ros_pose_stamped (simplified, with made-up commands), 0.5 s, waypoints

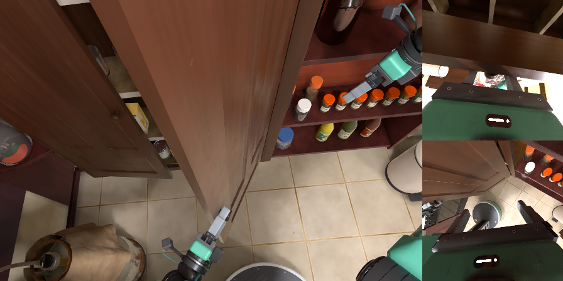R 424 -530 1288, 27 29 -92, 10 -96 -27, 110. L 416 -98 1122, 33 -94 0, 0 -1 100, 55. Camera 302 -37 1876, 37 -20 -91, -61 -79 -8
right_pose: {position: {x: 0.4237, y: -0.5296, z: 1.2885}, orientation: {x: -0.979, y: -0.033, z: -0.143, w: 0.142}}
right_gripper: {position: 0.1100}
left_pose: {position: {x: 0.4157, y: -0.0981, z: 1.1219}, orientation: {x: 0.699, y: 0.118, z: 0.121, w: 0.695}}
left_gripper: {position: 0.0547}

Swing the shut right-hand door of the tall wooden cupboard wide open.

right_pose: {position: {x: 0.4233, y: -0.5286, z: 1.2891}, orientation: {x: -0.979, y: -0.033, z: -0.143, w: 0.142}}
left_pose: {position: {x: 0.4086, y: -0.0302, z: 1.1234}, orientation: {x: 0.698, y: 0.118, z: 0.121, w: 0.696}}
left_gripper: {position: 0.0147}
